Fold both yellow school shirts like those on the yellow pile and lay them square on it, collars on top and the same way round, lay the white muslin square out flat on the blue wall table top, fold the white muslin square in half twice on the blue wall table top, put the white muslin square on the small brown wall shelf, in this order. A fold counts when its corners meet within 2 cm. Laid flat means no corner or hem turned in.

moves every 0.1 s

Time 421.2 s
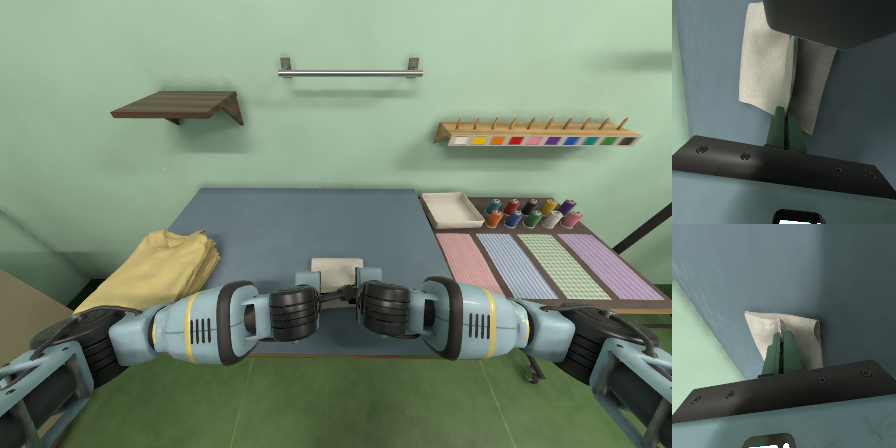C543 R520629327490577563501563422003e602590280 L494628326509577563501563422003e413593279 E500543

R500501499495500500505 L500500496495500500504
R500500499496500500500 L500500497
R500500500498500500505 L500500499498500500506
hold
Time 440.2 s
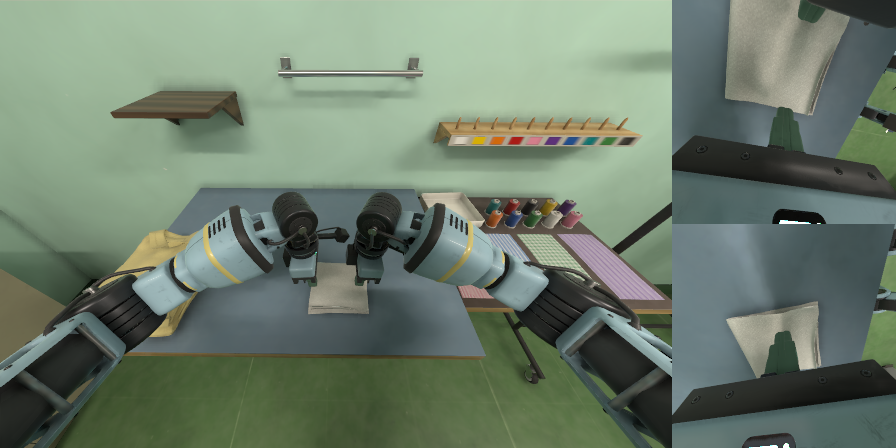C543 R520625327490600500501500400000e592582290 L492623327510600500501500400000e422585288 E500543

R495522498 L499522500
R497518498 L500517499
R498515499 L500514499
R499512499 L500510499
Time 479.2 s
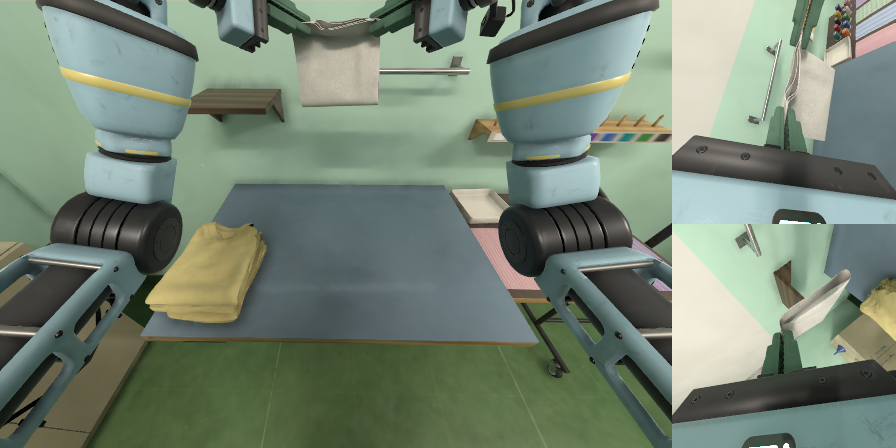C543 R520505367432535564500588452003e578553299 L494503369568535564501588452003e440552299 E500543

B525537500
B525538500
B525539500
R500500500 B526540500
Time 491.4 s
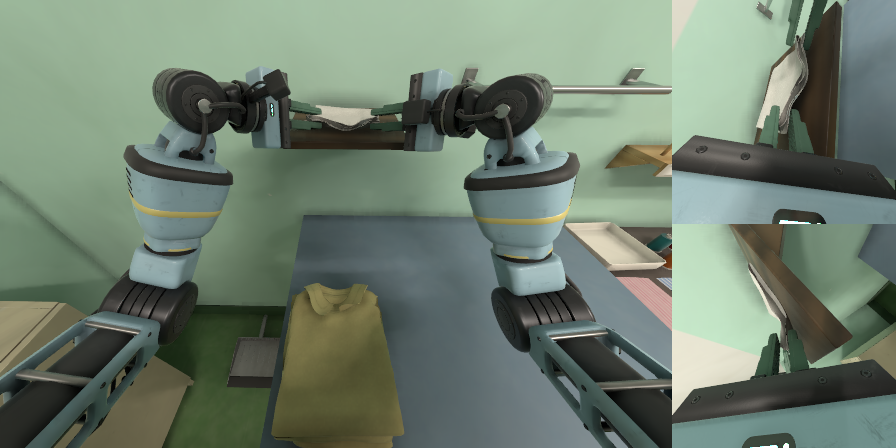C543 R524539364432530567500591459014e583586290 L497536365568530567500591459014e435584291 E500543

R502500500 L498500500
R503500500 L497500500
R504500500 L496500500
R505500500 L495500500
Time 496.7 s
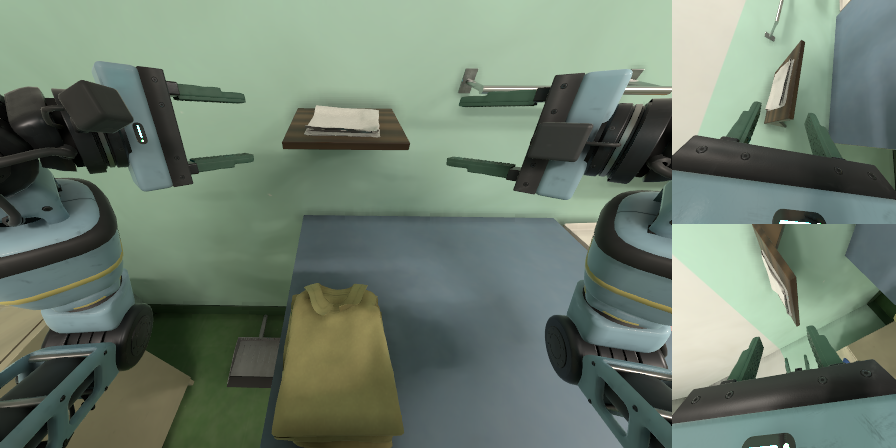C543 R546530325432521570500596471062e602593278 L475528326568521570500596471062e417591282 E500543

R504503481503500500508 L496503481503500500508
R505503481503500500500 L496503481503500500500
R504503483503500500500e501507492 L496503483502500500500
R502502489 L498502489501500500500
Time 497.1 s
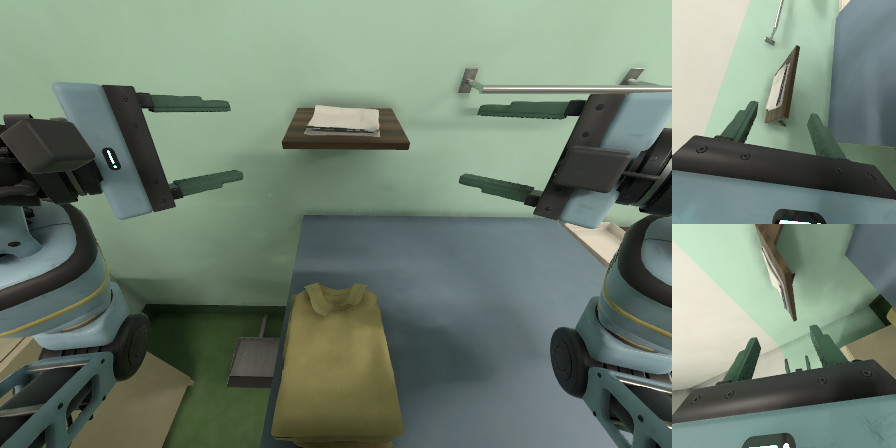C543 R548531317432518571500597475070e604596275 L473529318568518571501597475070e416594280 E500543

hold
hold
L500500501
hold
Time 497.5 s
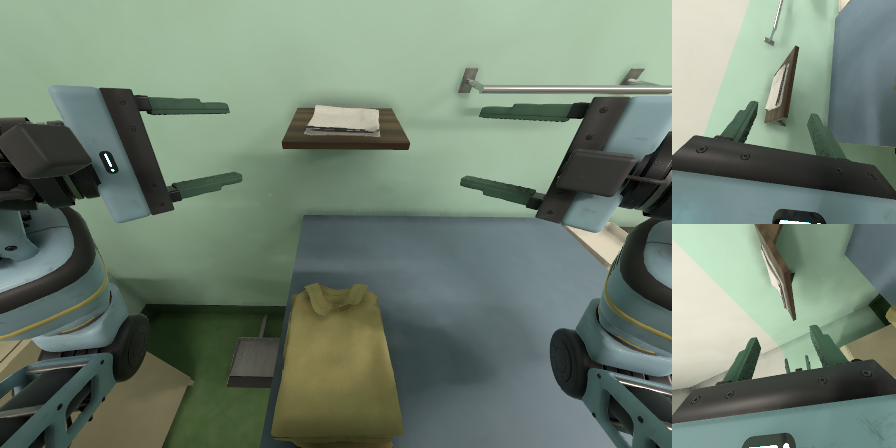C543 R548532317432518571500597475070e604597274 L473529318568518571501597475070e416595279 E500543

hold
hold
hold
hold
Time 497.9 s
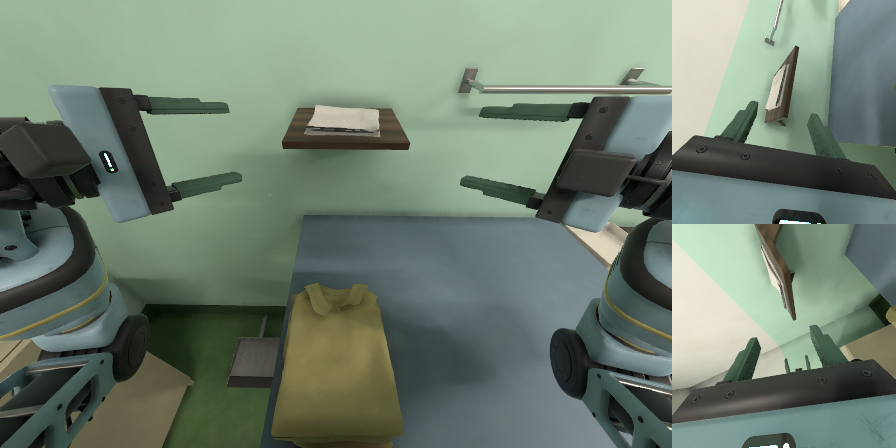C543 R548532317432518571500597475070e604596274 L473529318568518571501597475070e416594279 E500543

hold
hold
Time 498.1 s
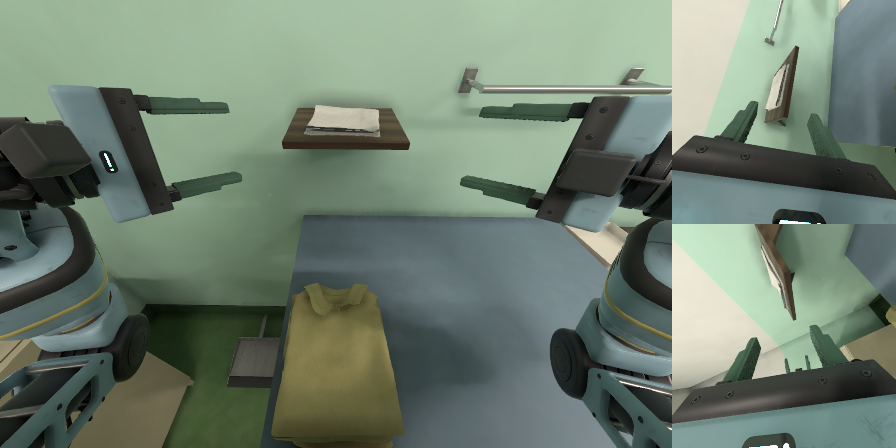C543 R548532317432518571500597475070e604596274 L473529318568518571501597475070e416594279 E500543

hold
hold
hold
hold
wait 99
done
